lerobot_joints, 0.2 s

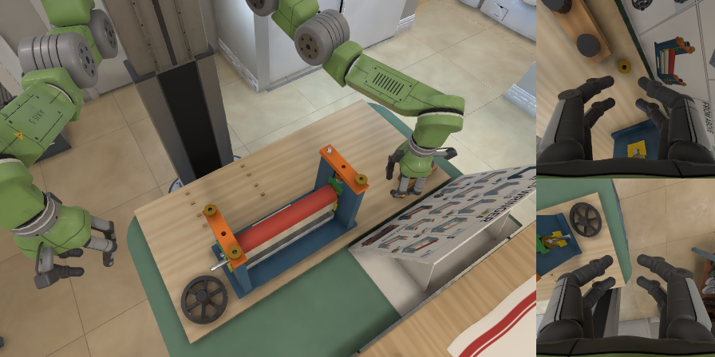R joints 20 0 96 15 124 143 -155, 517 -356 263, 0 0 -100, -20 -98 0, 33, tips 18 -25 147, 18 24 146, -18 24 147, -18 -24 146. L joints 14 35 24 33 144 112 -81, 629 329 81, -1 0 -100, 86 -51 0, 32, tips 18 24 146, 18 -24 147, -18 -24 147, -18 24 146. Torso joints 833. Base. Camera 851 -181 800, -48 26 -83, 51 86 -3
{"right_j1.pos": 20.3, "right_j2.pos": -0.3, "right_j3.pos": 95.8, "right_j4.pos": 15.1, "right_j5.pos": 123.9, "right_j6.pos": 143.3, "right_j7.pos": -155.2, "right_grip.pos": 26, "right_thumb_x.pos": 18.4, "right_thumb_y.pos": -24.6, "right_thumb_z.pos": 146.8, "right_index_x.pos": 18.4, "right_index_y.pos": 24.0, "right_index_z.pos": 146.5, "right_middle_x.pos": -18.4, "right_middle_y.pos": 24.4, "right_middle_z.pos": 146.6, "right_ring_x.pos": -18.4, "right_ring_y.pos": -23.9, "right_ring_z.pos": 146.5, "left_j1.pos": 13.6, "left_j2.pos": 34.6, "left_j3.pos": 23.6, "left_j4.pos": 33.2, "left_j5.pos": 143.6, "left_j6.pos": 112.0, "left_j7.pos": -80.5, "left_grip.pos": 26, "left_thumb_x.pos": 18.5, "left_thumb_y.pos": 24.4, "left_thumb_z.pos": 146.3, "left_index_x.pos": 18.4, "left_index_y.pos": -24.1, "left_index_z.pos": 146.5, "left_middle_x.pos": -18.4, "left_middle_y.pos": -23.7, "left_middle_z.pos": 146.5, "left_ring_x.pos": -18.4, "left_ring_y.pos": 23.8, "left_ring_z.pos": 146.3, "t1.pos": 832.9, "forward.pos": 0.0, "left.pos": 0.0, "turn_left.pos": 0.0}

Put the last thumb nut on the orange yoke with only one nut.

{"right_j1.pos": 20.3, "right_j2.pos": -0.4, "right_j3.pos": 95.9, "right_j4.pos": 15.1, "right_j5.pos": 123.9, "right_j6.pos": 143.3, "right_j7.pos": -155.2, "right_grip.pos": 26, "right_thumb_x.pos": 18.4, "right_thumb_y.pos": -24.3, "right_thumb_z.pos": 147.0, "right_index_x.pos": 18.4, "right_index_y.pos": 24.3, "right_index_z.pos": 146.5, "right_middle_x.pos": -18.4, "right_middle_y.pos": 24.7, "right_middle_z.pos": 146.7, "right_ring_x.pos": -18.4, "right_ring_y.pos": -24.2, "right_ring_z.pos": 146.5, "left_j1.pos": 14.2, "left_j2.pos": 35.6, "left_j3.pos": 21.1, "left_j4.pos": 32.8, "left_j5.pos": 145.1, "left_j6.pos": 108.6, "left_j7.pos": -78.9, "left_grip.pos": 26, "left_thumb_x.pos": 18.4, "left_thumb_y.pos": 23.4, "left_thumb_z.pos": 146.4, "left_index_x.pos": 18.4, "left_index_y.pos": -24.7, "left_index_z.pos": 146.4, "left_middle_x.pos": -18.4, "left_middle_y.pos": -23.3, "left_middle_z.pos": 146.6, "left_ring_x.pos": -18.4, "left_ring_y.pos": 23.8, "left_ring_z.pos": 146.2, "t1.pos": 833.0, "forward.pos": 0.1, "left.pos": 0.1, "turn_left.pos": 0.0}
